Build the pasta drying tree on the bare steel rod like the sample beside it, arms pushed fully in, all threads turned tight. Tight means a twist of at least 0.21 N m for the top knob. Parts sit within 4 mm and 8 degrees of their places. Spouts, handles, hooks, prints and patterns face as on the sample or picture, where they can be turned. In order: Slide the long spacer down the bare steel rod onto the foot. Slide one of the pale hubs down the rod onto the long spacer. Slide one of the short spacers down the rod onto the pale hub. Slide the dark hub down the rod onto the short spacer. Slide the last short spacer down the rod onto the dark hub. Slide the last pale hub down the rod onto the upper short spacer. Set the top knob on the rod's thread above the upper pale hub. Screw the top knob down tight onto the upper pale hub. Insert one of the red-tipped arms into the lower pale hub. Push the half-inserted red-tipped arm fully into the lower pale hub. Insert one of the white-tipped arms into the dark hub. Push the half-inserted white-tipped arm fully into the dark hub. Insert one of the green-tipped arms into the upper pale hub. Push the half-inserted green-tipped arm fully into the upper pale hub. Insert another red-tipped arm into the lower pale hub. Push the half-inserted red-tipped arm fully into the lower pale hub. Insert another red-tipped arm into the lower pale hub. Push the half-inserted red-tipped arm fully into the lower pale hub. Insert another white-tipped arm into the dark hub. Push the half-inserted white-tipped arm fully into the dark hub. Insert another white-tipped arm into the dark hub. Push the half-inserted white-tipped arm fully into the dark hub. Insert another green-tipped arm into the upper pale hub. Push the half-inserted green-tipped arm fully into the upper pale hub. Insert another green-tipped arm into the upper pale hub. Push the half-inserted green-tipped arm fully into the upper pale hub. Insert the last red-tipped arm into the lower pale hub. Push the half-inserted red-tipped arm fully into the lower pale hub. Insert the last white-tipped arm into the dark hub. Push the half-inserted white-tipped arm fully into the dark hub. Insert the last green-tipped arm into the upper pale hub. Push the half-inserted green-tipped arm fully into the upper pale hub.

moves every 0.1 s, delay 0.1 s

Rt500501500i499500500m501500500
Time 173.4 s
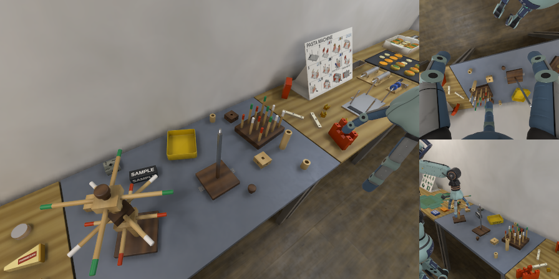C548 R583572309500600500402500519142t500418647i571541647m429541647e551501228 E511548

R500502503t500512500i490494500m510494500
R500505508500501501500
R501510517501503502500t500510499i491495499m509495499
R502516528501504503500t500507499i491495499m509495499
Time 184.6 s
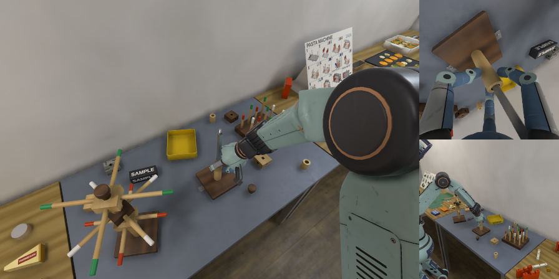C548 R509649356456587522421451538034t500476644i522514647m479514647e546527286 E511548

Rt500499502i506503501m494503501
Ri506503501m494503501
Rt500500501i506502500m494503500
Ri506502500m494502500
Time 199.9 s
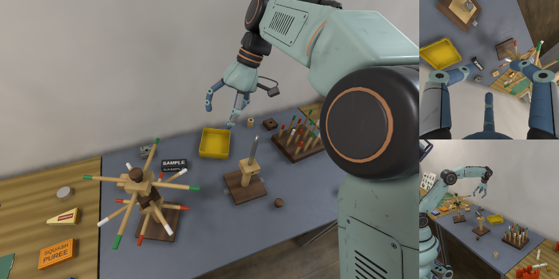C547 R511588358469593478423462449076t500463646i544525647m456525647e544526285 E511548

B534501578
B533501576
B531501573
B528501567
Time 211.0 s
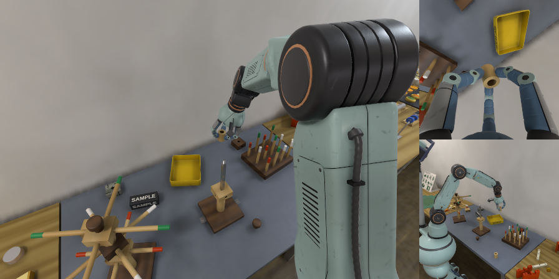C542 R512616392476595519423469556025t500481646i519510646m481510646e535518304 E471542

R499468459499489499500
R499469459499489499500
R499470458499489500500
R499471457499489500500
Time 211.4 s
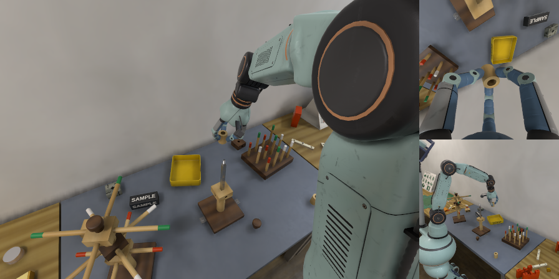C542 R512602374475596515415471544025t500481646i519510646m481510646e536509287 E471542

R499472457499489499500t500513494m516492492
R499476459498490499500
R500480462498491499500
R500485470499493500500
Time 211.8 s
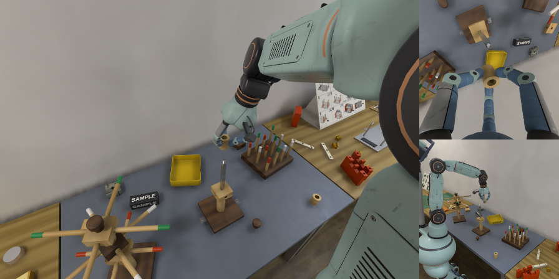C542 R511591356473596510409472531025t500481646i519510646m481510646e538505269 E471542

R499490478499494500500
R499494486
R500497492499498500500
R500499496
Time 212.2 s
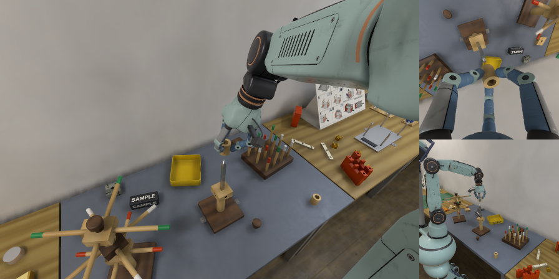C542 R511587347473596508407472525025t500481646i519510646m481510646e540504259 E471542

hold
hold
hold
R500505501
R500511501
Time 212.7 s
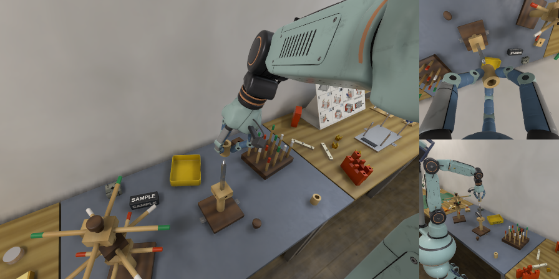C542 R511587346473596507407472524025t500481646i519510646m481510646e540504258 E471542

R499516500
R499519500
R500520501
R501519500
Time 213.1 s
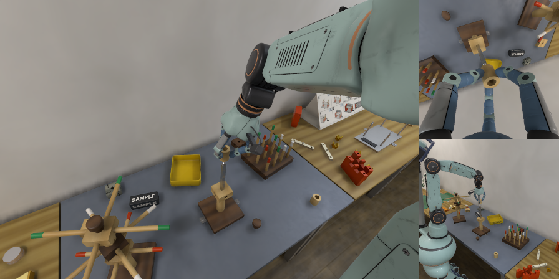C542 R511593346473596507407472524025t500481646i519510646m481510646e540504261 E471542

R501518500
R501520500501500502500
R501525500502500506500
R501530500503500510500
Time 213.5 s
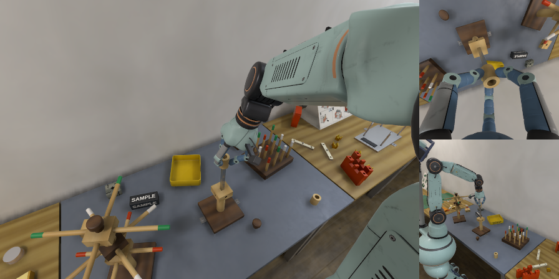C542 R511602346472596507407471524025t500481646i519510646m481510646e539504264 E471542

R501533500503500512500
R501536500503500513500
R500537500502500509500
R499537501
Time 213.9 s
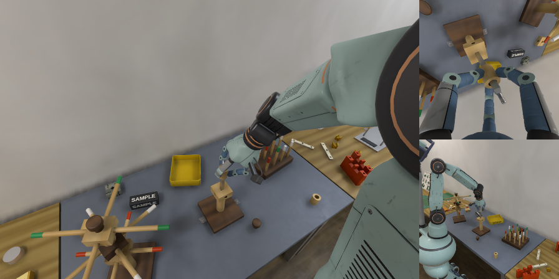C542 R511616346456589511414455522025t500482646i519511646m481511646e538505271 E471542

R498531501501500501500
R498525500
R498517500
R497510501
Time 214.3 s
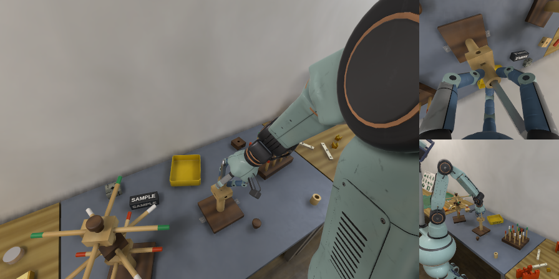C542 R512629346454588512415452522025t500483645i519512647m481512646e538508282 E471542

R498505501t500511496i482491491m517490492
hold
hold
Rt500494499i502501499m498501499
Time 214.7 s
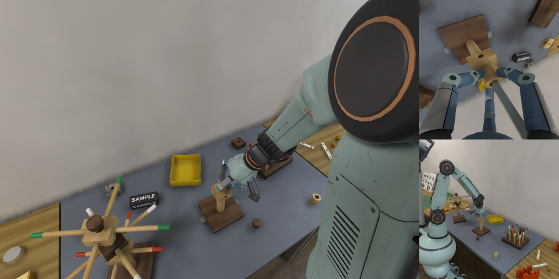C542 R512631346454588512415452522025t500483645i519512647m481513647e538508284 E471542

Rt500496498i505503500m495503500
Rt500495499
Rt500494500i506504501m495503501
Rt500494501i506504501m494504501
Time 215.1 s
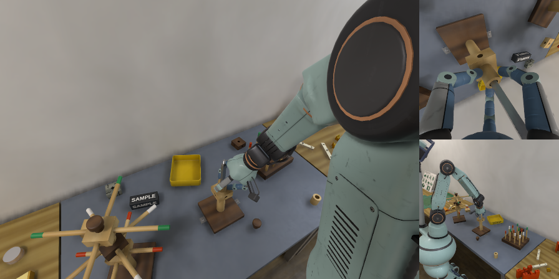C542 R511632346454588512415452522035t500478644i523515647m477515647e538508284 E471542

Rt500497502i507503501m494503501
Ri506503500m494502500
Ri506503500m494502500
Ri506503500m494502500
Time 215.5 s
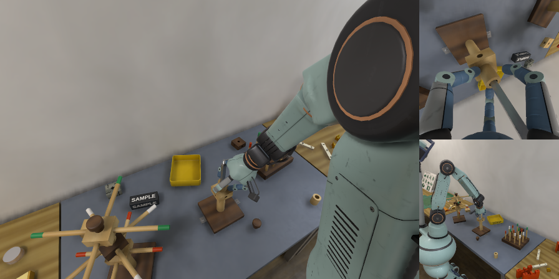C542 R511632346453588512415452522048t500473646i531518647m471518647e538508284 E471542

Ri506503500m494503500
Ri506503500m494503500
Rt500500501i506503500m494503500
R499499500i506503500m494503500
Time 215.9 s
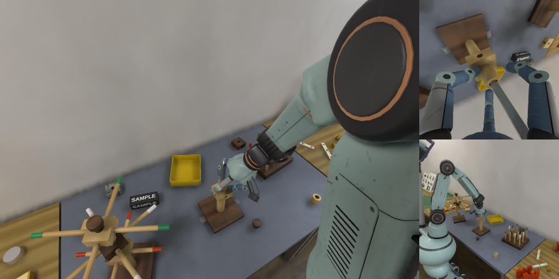C542 R511632346453588512415452522059t500473646i538522647m464521647e538508284 E471542

R500494500i505503499m494503499
R501489499m495503499
R503483499
R506478498
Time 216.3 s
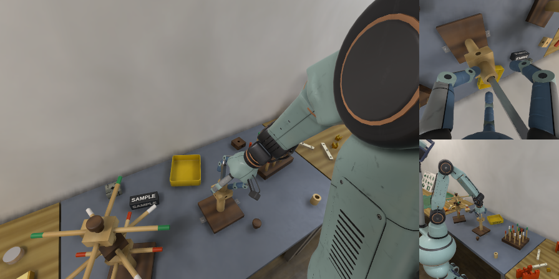C542 R511628346453588512415452522068t500473647i543525647m457525647e538508282 E471542

R515477496
R523478495
R525481496
R523485500499501499500
